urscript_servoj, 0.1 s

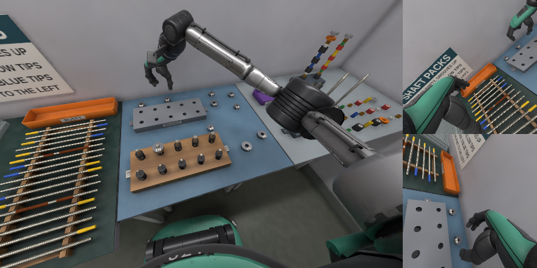R joints 84 15 -62 75 61 -70 -5, 635 38 110, 11 -9 -99, 58 81 -1, 50, tips 14 14 125, 24 79 125, 6 79 126, -9 40 65, -21 39 59. L joints 18 66 36 127 75 -104 22, 408 386 247, 0 0 -100, -100 0 0, 96, tips 15 12 123, 21 -106 124, 4 -106 125, -13 -107 122, -28 -104 102. Torso joints 185. Camera 165 -15 419, 57 -14 -81, -18 -98 4
servoj([1.4611, 0.2581, -1.0743, 1.3004, 1.0608, -1.2210, -0.0916]) # right
rq_move(121) # right
set_thumb([0.014, 0.014, 0.125]) # right
set_index([0.024, 0.079, 0.125]) # right
set_middle([0.006, 0.079, 0.126]) # right
set_ring([-0.009, 0.040, 0.065]) # right
set_little([-0.021, 0.039, 0.059]) # right
servoj([0.3117, 1.1592, 0.6218, 2.2201, 1.3125, -1.8170, 0.3905]) # left
rq_move(0) # left
set_thumb([0.015, 0.012, 0.123]) # left
set_index([0.021, -0.106, 0.124]) # left
set_middle([0.004, -0.106, 0.125]) # left
set_ring([-0.013, -0.107, 0.122]) # left
set_little([-0.028, -0.104, 0.102]) # left
set_torso([0.185])

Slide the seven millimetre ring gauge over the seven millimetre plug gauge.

servoj([1.4430, 0.1971, -1.0875, 1.1355, 1.0199, -1.1278, -0.1434]) # right
rq_move(122) # right
set_thumb([0.015, 0.014, 0.125]) # right
set_ring([-0.009, 0.041, 0.066]) # right
servoj([0.3119, 1.1594, 0.6213, 2.2204, 1.3134, -1.8169, 0.3914]) # left
